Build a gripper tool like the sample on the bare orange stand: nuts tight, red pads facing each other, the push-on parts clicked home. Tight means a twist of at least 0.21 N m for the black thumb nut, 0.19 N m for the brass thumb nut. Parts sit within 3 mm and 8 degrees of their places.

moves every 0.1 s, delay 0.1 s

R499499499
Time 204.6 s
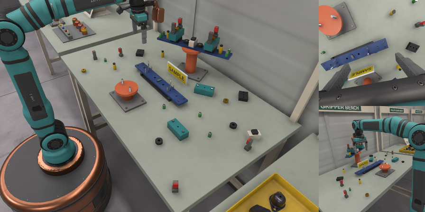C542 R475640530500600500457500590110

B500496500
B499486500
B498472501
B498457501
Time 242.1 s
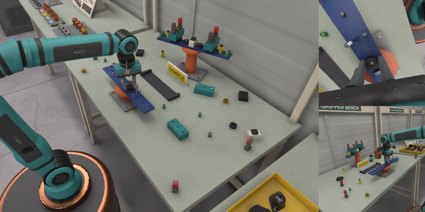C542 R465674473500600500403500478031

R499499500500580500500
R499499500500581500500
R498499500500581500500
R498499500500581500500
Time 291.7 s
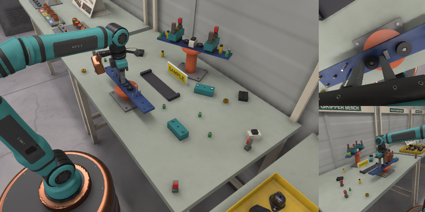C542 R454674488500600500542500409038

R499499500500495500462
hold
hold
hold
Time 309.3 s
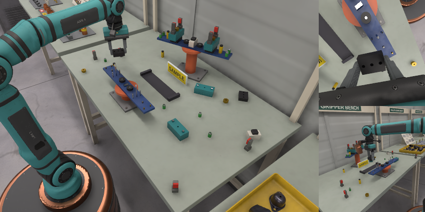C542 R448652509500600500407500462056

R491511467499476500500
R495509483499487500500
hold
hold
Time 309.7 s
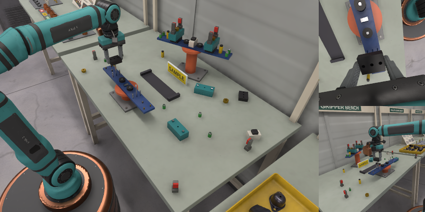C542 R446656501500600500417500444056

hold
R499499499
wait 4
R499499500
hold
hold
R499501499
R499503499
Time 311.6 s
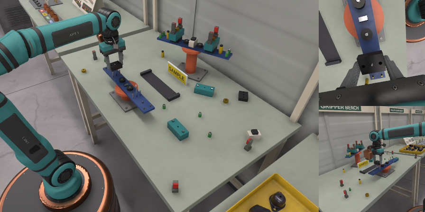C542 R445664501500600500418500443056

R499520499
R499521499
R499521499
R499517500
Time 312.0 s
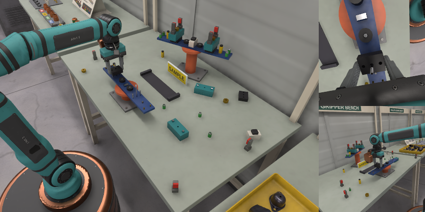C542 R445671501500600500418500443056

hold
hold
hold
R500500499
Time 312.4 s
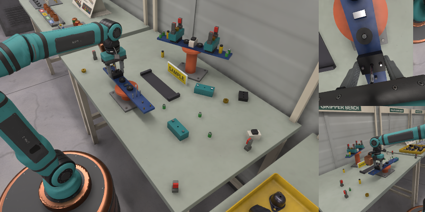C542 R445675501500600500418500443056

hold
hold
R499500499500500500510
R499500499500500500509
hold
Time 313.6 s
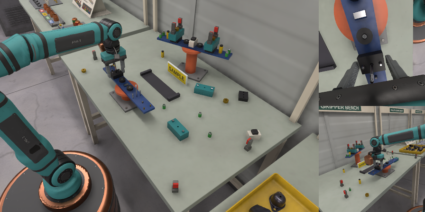C542 R446673501500600500418500443065

R535477495500495500500
R554482493500493500500
R569489491500491500500
R577493490500490500500
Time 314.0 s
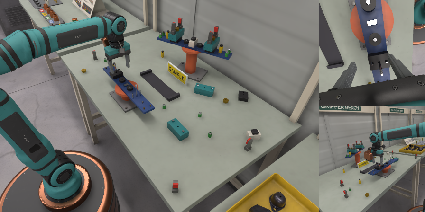C542 R453666500500600500420500440078

R580495489500490500500
R581497489500490499500
R581498489499490499500
R581500489499489499500
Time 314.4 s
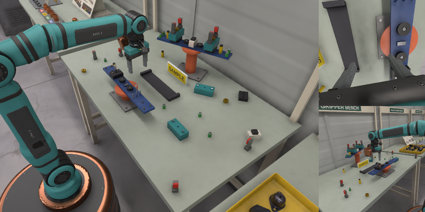C542 R479665497499600501427500431078

R581501489499489499500
R582502489500489499500
R582502489500489499500
R582503489500489499500
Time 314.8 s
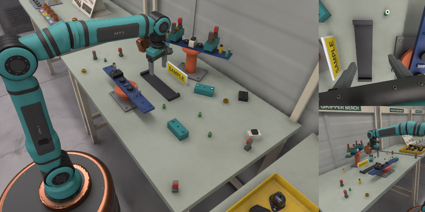C542 R500665495499600500435500424078

R581503489500490499500
R581504489500490499500
R581505489500490499500
R581506489499489499500
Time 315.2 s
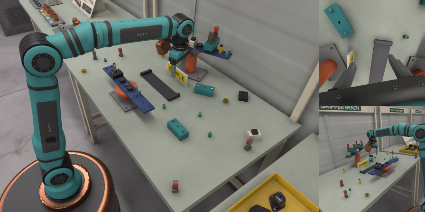C542 R525666492499600500443500418078

R581508489499489499500
R580509490499489499500
R580510490500490499500
R580511490500490499500
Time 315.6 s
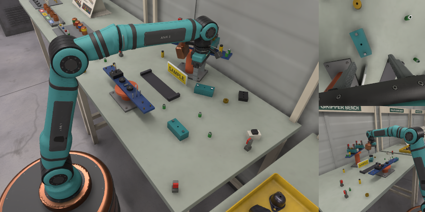C542 R552668488500600500454500411078

R579513490500490500500
R579515490500490500500
R578519490500490500500
R576523490500490499500
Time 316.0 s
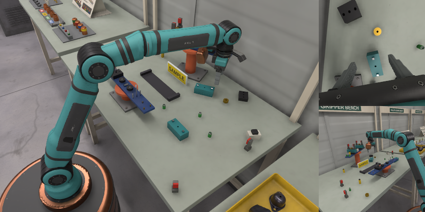C542 R573672486499600500462500407078

R572529490500490499500
R565534492500491499500
R549535494500493499500
R532532496
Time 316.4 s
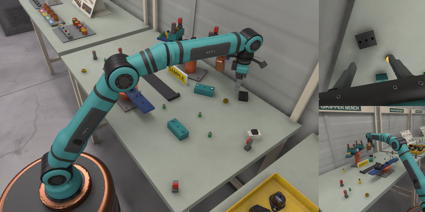C542 R595679483499600500472500404078

R515521498
hold
hold
hold
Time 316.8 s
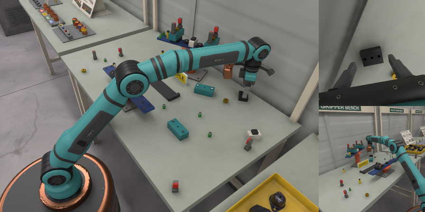C542 R603688482500600500476500403078

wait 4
R498498501
hold
hold
R499505500
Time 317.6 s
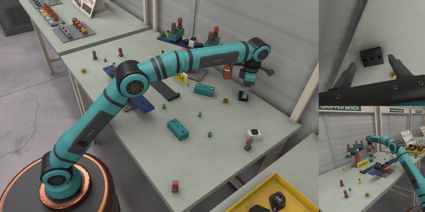C542 R603688482500600500476500403078

R500511499
R500518499
R500519499
R499515500
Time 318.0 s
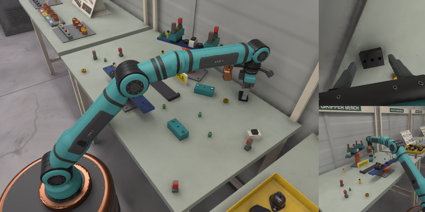C542 R604691482500600500476500403078

R498509500
R499504500
hold
hold
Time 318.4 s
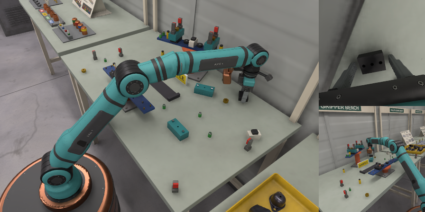C542 R604695482500600500476500403078

R499499500500500500460
R498498500500500500460
R498498500500500500460
R498498501500500500460
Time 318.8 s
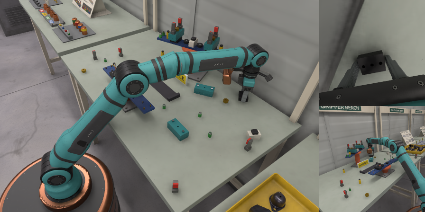C542 R604695482500600500476500403056

R499498501500500500490
R499498501500500500490
R499498500500500500490
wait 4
R499490500
R497479500
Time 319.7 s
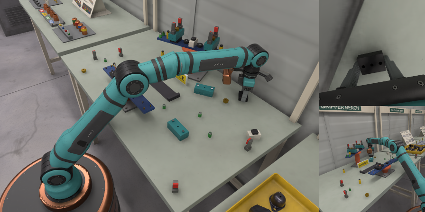C542 R604695482500600500476500403056

R490461499500501500500
R481446498500503499500
R467438495500505500500
R454438493500507500500
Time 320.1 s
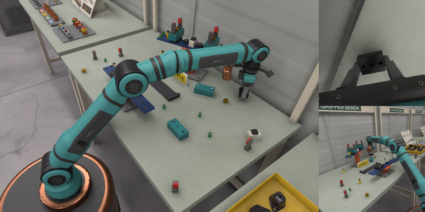C542 R601685482500600500474500403056

R442444491500509500500
R434451489500510500500
R429458488500511500500
R425464487500511500500
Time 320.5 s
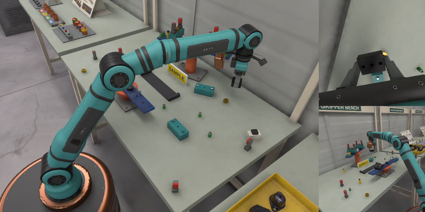C542 R585669479500600500466500406056

R423469487500512500500
R422473487500512500500
R421476487500513501500
R420479487500513501500
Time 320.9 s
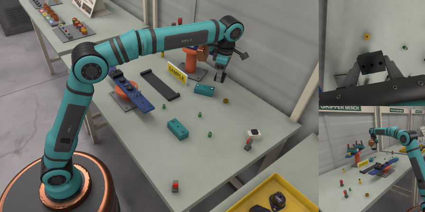C542 R563660475501600500455501411056

R419482487500513501500
R418484487500513500500
R418486487500512500500
R418488486500512500500
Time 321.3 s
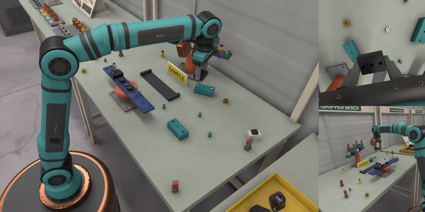C542 R539655471500600500443500418056

R418490486500513501500
R418492486500513501500
R418493486500513501500
R418495486500513501500
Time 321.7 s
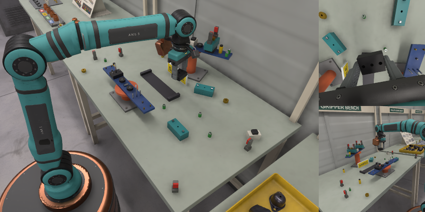C542 R518653467500600500434500425056

R418497486500513500500
R418499486500513500500
R421502487500512500500
R428505488500511501500
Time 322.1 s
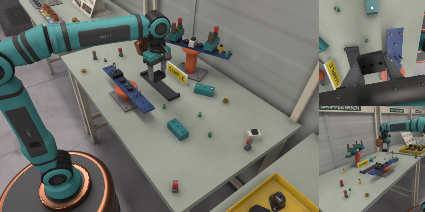C542 R491652463501600500423500436056

R446509490500508501500
R464511494500506501500
R481509496
hold
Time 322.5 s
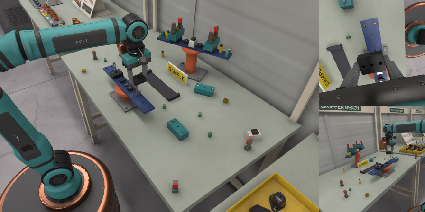C542 R475655460500600500418500443056

hold
hold
hold
R499499500
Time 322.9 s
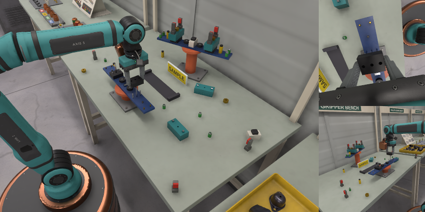C542 R473656460500600500417500444056

hold
hold
R500500499
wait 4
R499500500
R499502500
R499505500
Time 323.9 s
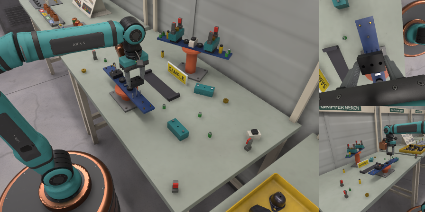C542 R474656460500600500417500444056

R499507499
R499512499
R499517499
R499522500
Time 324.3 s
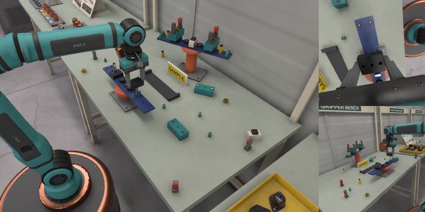C542 R474659460500600500417499444056

R499525500
R499523500
R499519500
R499520500
